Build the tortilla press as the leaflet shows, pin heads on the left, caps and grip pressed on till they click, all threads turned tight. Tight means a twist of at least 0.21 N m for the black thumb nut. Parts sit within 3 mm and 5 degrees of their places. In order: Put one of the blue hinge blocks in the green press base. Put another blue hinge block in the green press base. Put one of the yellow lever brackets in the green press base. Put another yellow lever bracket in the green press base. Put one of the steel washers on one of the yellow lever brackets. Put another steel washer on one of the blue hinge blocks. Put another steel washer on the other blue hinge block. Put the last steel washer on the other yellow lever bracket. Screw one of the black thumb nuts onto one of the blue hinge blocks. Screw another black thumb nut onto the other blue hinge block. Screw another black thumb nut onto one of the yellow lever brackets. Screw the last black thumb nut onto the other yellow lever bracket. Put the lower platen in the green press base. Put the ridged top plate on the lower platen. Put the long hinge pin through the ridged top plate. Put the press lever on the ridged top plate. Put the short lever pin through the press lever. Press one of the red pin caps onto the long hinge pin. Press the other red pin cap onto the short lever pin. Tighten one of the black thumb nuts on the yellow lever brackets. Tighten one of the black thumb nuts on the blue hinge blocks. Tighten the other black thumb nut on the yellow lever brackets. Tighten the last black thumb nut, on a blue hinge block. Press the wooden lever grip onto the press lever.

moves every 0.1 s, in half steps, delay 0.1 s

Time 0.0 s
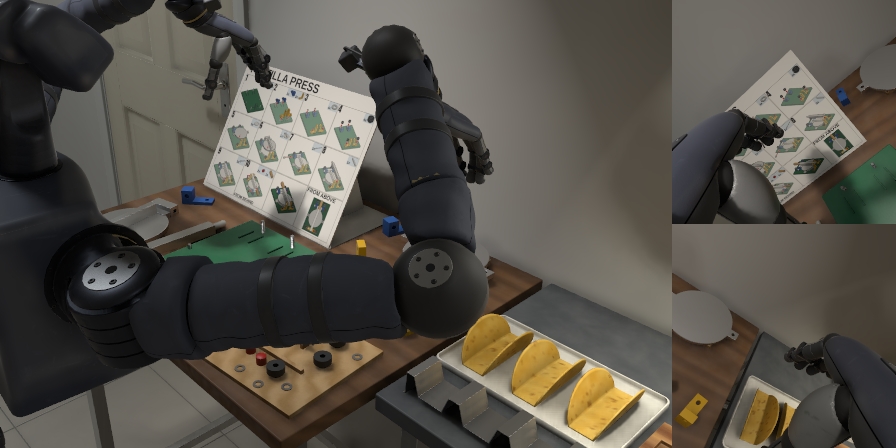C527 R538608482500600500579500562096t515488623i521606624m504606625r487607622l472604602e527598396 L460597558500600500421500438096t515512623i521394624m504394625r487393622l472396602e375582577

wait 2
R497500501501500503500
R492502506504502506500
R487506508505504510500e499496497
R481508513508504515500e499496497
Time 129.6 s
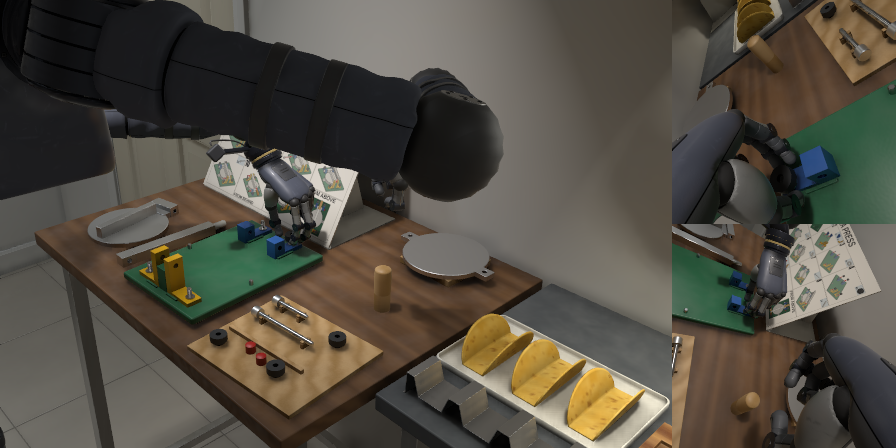C527 R521623497499600500469500595014t518526607i518567608m506544574r490540566l479539559e527562397 L479666550500600500420500560027t515473624i523433625m506430626r490459566l478461560e386606554

L544500531
L532500550
L505500544t495496499
L474502510
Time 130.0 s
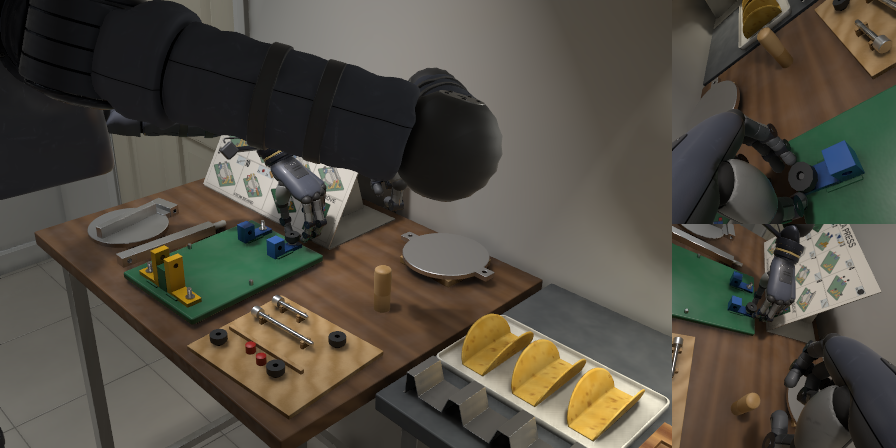C527 R521623497500600500469500595014t518526607i518567608m506544574r490540566l479539559e527562397 L485666556500600500420500560027t516475625i523433625m506433625r490459566l478461560e393605554

L453500470
L464498448
L493502456
L523502487
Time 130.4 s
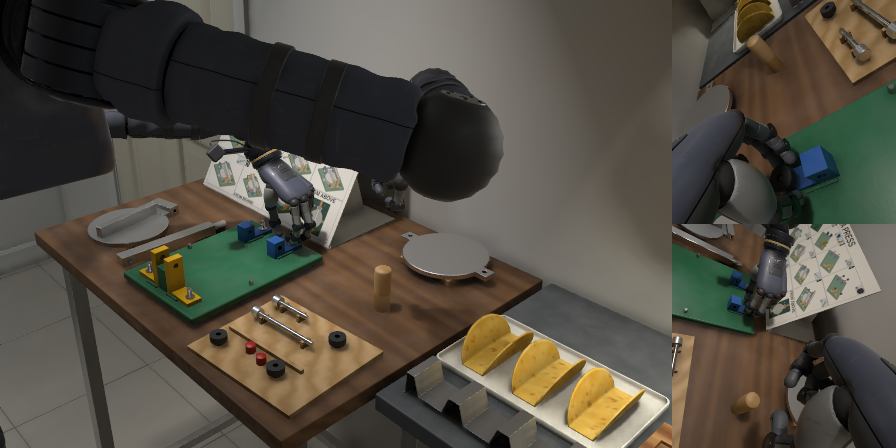C527 R521623497499600500469500595014t518526607i518567608m506544574r490540566l479539559e527562397 L479666551500600500420500560027t515473624i523433625m506430626r490459566l478461560e386606554

L545500529
L534500549
L505500544
L472500510
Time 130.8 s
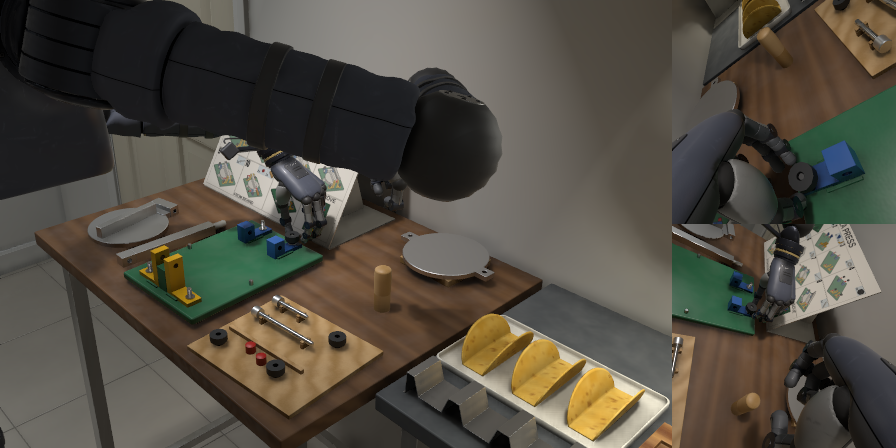C527 R521623497500600500469500595014t518526607i518567608m506544574r490540566l479539559e527562397 L485666556500600500420500560027t515475624i523433625m506433625r490459566l478461560e393605554

L453500470t500499500
L466500449
L495500456e491504495
L523502487
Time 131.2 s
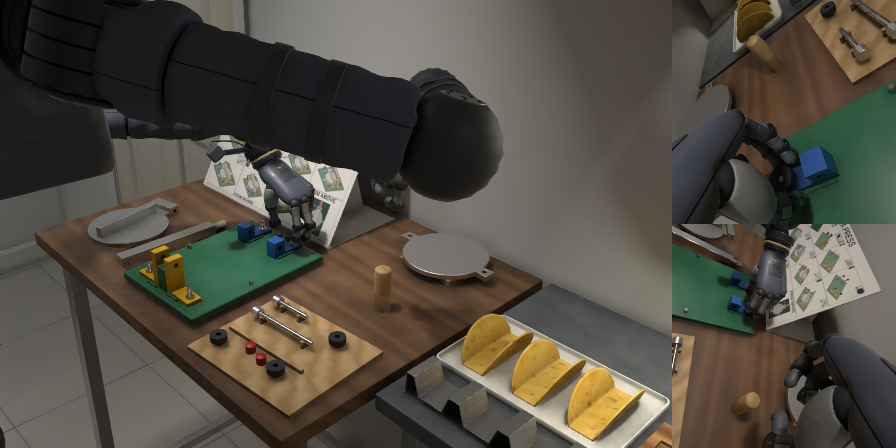C527 R521623497500600500469500595014t518526607i518567608m506544574r490540566l479539559e527562397 L479666550500600500420500560027t515473624i523433625m506430626r490459566l478461560e386606554

L544500531
L533502548
L505500544
L472502510t498496499
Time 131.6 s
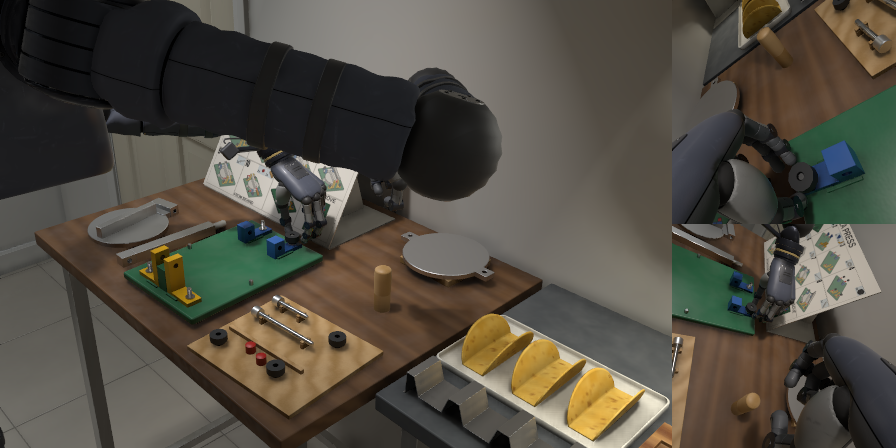C527 R521623497500600500469500595014t518526607i518567608m506544574r490540566l479539559e527562397 L485666556500600500420500560027t516475624i523433625m506433625r490459566l478461560e393605554

L455500471t499499500
L466500449
L493500456
L523502487
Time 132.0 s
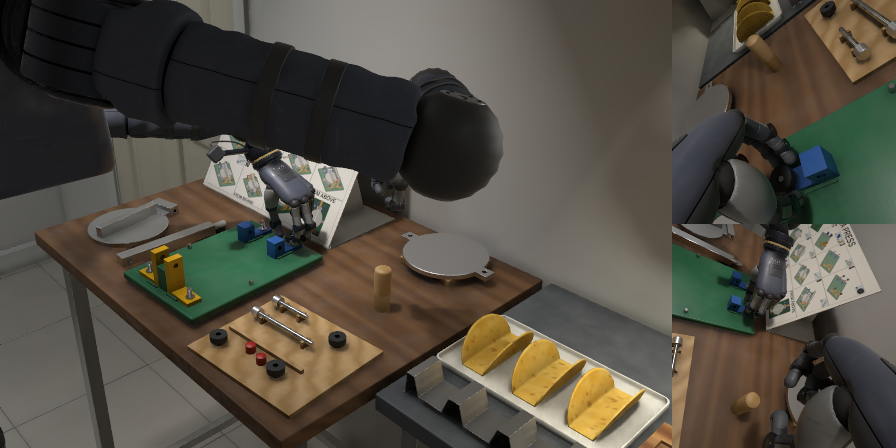C527 R521623497499600500469500595014t518526607i518567608m506544574r490540566l478539559e527562397 L480666551500600500420500560026t514473624i523433625m506430626r490459566l478461560e386606554

L545500529t501500500
L531500540
L498500514t495495499
L478502491
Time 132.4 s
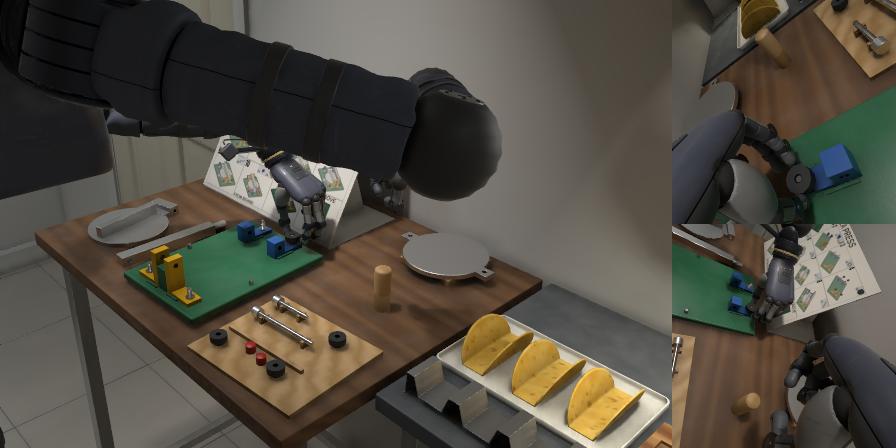C527 R521623497500600500468500595014t518526607i518567608m506544574r490540566l479539559e527562397 L485666554499600500420500560028t516476625i523433625m506433625r490459566l478461560e392605554

L480500489t499496499
Lt500499500
Lt501500500
hold
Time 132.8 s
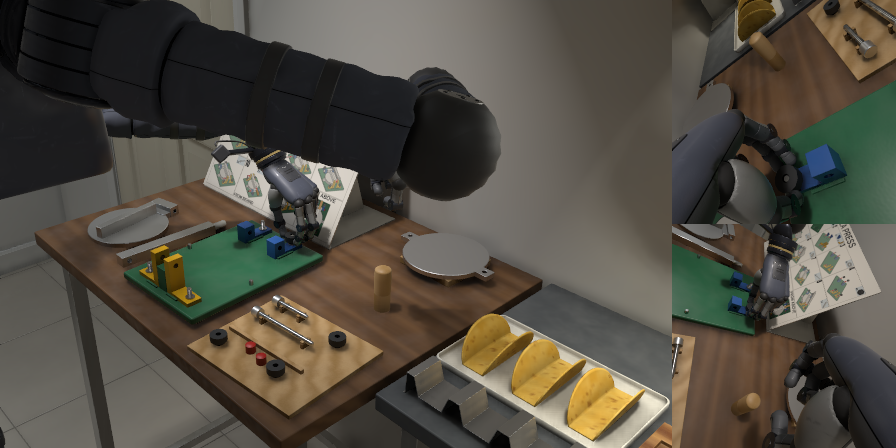C527 R521623497500600500469500595014t518526607i518567608m506544574r490540566l479539559e527562397 L482666553500600500420500560025t514473624i523433625m506433625r490459566l478461560e389606554

hold
L501500504
L501498509
L503498522
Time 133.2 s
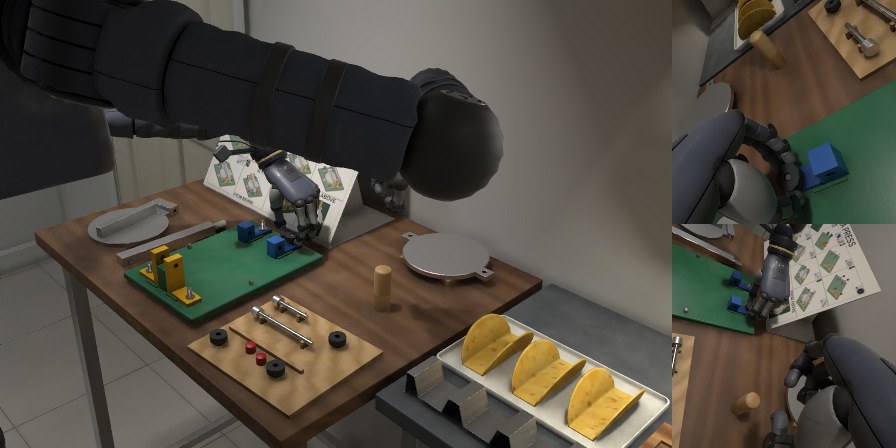C527 R521623497499600500469500595014t518526607i518567608m506544574r490540566l478539559e527562397 L482667553500600500420500560025t515473624i523433625m506433625r490459566l478461560e389606554

L503498528
L485500499
L469500465
L483502456500500500500i500506499
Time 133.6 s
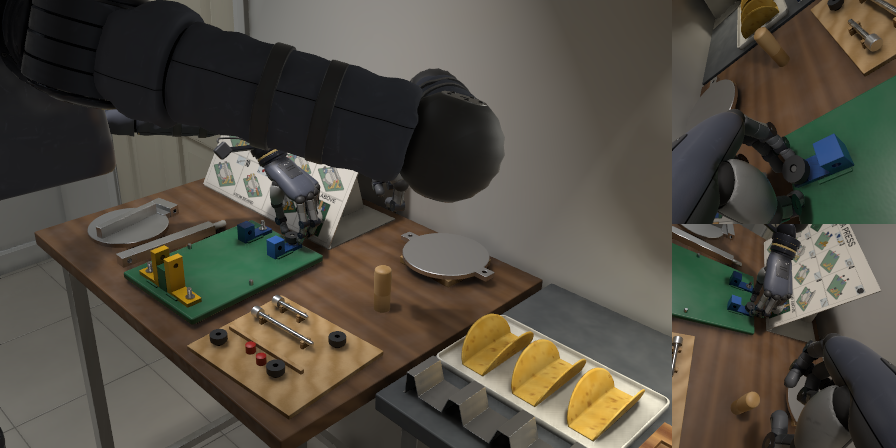C527 R522623497499600500469500595014t518526607i518567608m506544574r490540566l479539559e527562397 L481666554500600500420500560027t515473624i524429626m506433625r490459566l478461560e389605554

L508502469m500502500
L532500506i500501500
L541500541i500499500
L522500549
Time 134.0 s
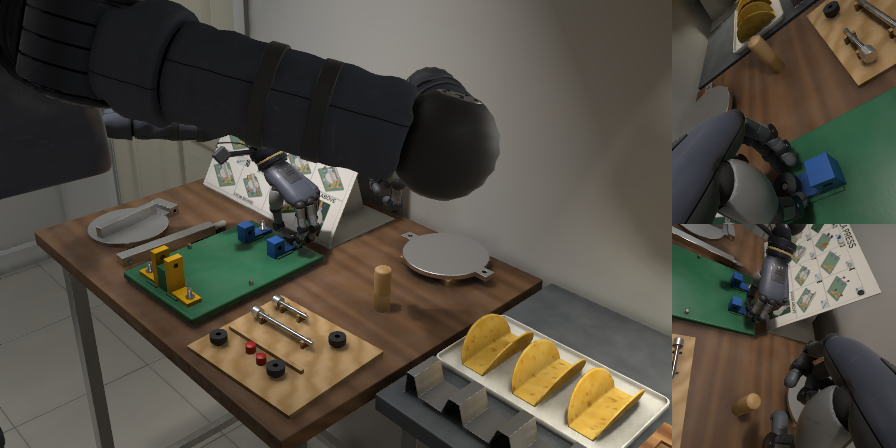C527 R521623497500600500468500595014t518526607i518567608m506544574r490540566l479539559e527562397 L483666552500600500420500560028t518477625i524434625m506433625r490459566l478461560e389606553

L488500530t497495499
L461500491t499498500
L455498456
L477500448t500501500
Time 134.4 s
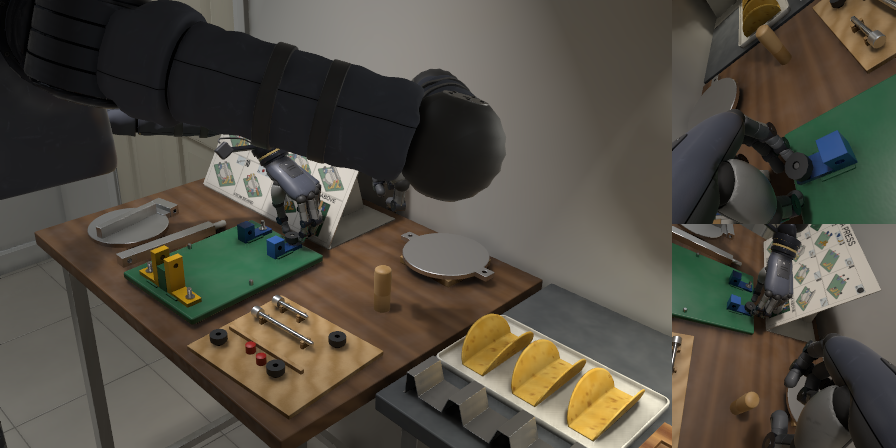C527 R522623497499600500469500595014t518526607i518567608m506544574r490540566l479539559e527562397 L482666555500600500420500560027t515473624i524428626m506433625r490459566l478461560e389605554

L509502467t500501500i500504499
L537502508i500501500m500504499
L545500544m500501499
L519500550t497497500
